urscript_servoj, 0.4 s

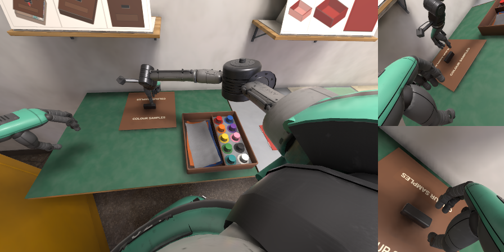R joints 82 26 -92 68 45 -63 76, 662 -148 93, 0 1 -100, 94 -35 0, 43, tips 15 18 124, 24 76 126, 6 76 125, -10 40 66, -21 40 59. L joints 31 64 -25 121 -93 56 161, 455 163 227, 13 -20 -97, -54 81 -24, 50, tips 15 -14 124, 21 -79 126, 4 -79 125, -13 -79 122, -28 -82 109. Torso joints 272. Base. Head -30 48. Camera 109 -39 558, 51 -33 -80, -50 -87 5
servoj([1.4230, 0.4575, -1.6124, 1.1825, 0.7855, -1.1067, 1.3314]) # right
rq_move(141) # right
set_thumb([0.015, 0.018, 0.124]) # right
set_index([0.024, 0.076, 0.126]) # right
set_middle([0.006, 0.076, 0.125]) # right
set_ring([-0.010, 0.040, 0.066]) # right
set_little([-0.021, 0.040, 0.059]) # right
servoj([0.5456, 1.1108, -0.4284, 2.1108, -1.6274, 0.9848, 2.8014]) # left
rq_move(122) # left
set_thumb([0.015, -0.014, 0.124]) # left
set_index([0.021, -0.079, 0.126]) # left
set_middle([0.004, -0.079, 0.125]) # left
set_ring([-0.013, -0.079, 0.122]) # left
set_little([-0.028, -0.082, 0.109]) # left
set_torso([0.272])
set_base([0.000, 0.000, 0.0000])
set_head([-0.5223, 0.8378])

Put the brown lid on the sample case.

servoj([1.3779, 0.3040, -1.6095, 0.9590, 0.7617, -1.0758, 1.3571]) # right
set_index([0.024, 0.075, 0.126]) # right
set_ring([-0.010, 0.040, 0.065]) # right
servoj([0.5449, 1.1110, -0.4280, 2.1107, -1.6264, 0.9843, 2.8008]) # left
rq_move(121) # left
set_index([0.021, -0.080, 0.126]) # left
set_ring([-0.013, -0.080, 0.122]) # left
set_base([0.000, 0.000, 0.0005])
set_head([-0.5195, 0.8378])
